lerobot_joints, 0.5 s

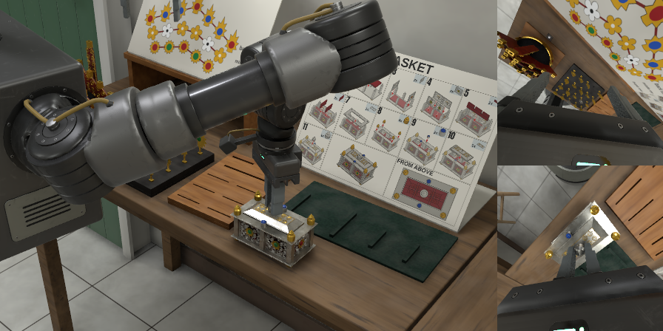R joints 116 32 -122 125 -63 8 -163, 440 -234 95, 0 0 -100, 32 95 0, 18. L joints 143 27 -143 96 -62 43 -172, 536 318 287, 0 0 -100, 64 -77 0, 110. Torso joints 623. Base. Camera -223 -975 788, 54 66 -52, 78 -63 1
{"right_j1.pos": 115.9, "right_j2.pos": 32.1, "right_j3.pos": -122.4, "right_j4.pos": 124.9, "right_j5.pos": -63.3, "right_j6.pos": 8.1, "right_j7.pos": -162.9, "right_grip.pos": 17, "left_j1.pos": 142.9, "left_j2.pos": 26.6, "left_j3.pos": -143.1, "left_j4.pos": 95.7, "left_j5.pos": -62.2, "left_j6.pos": 43.1, "left_j7.pos": -172.5, "left_grip.pos": 100, "t1.pos": 622.5, "forward.pos": 0.0, "left.pos": 0.0, "turn_left.pos": 0.0}

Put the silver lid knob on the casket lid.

{"right_j1.pos": 115.2, "right_j2.pos": 32.1, "right_j3.pos": -122.5, "right_j4.pos": 124.7, "right_j5.pos": -63.2, "right_j6.pos": 7.4, "right_j7.pos": -163.1, "right_grip.pos": 0, "left_j1.pos": 142.9, "left_j2.pos": 26.6, "left_j3.pos": -143.1, "left_j4.pos": 95.7, "left_j5.pos": -62.2, "left_j6.pos": 43.1, "left_j7.pos": -172.5, "left_grip.pos": 100, "t1.pos": 622.4, "forward.pos": 0.0, "left.pos": 0.0, "turn_left.pos": 0.0}
